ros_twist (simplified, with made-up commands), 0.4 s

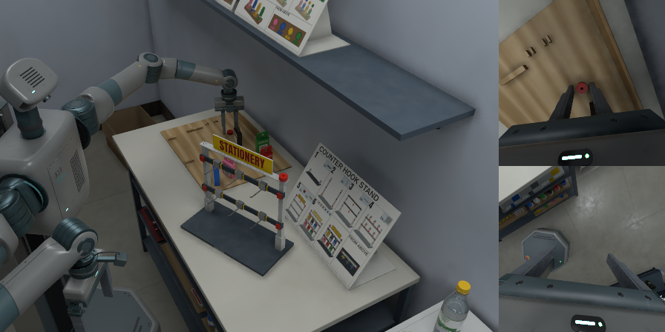R 354 -407 1014, 0 0 -100, 0 -100 0, 128. L 482 781 788, 0 -1 -100, 97 23 0, 40. Base. Camera 800 -1083 1999, -10 80 -60, 99 12 0

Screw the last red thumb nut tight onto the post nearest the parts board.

right_twist: {linear: {x: 0.000, y: 0.000, z: 0.000}, angular: {x: 0.00, y: 0.00, z: 0.00}}
right_gripper: {position: 0.128}
left_twist: {linear: {x: -0.001, y: 0.001, z: -0.002}, angular: {x: 0.00, y: -0.01, z: -0.02}}
left_gripper: {position: 0.005}
cmd_vel: {linear: {x: 0.000, y: 0.000}, angular: {z: 0.000}}
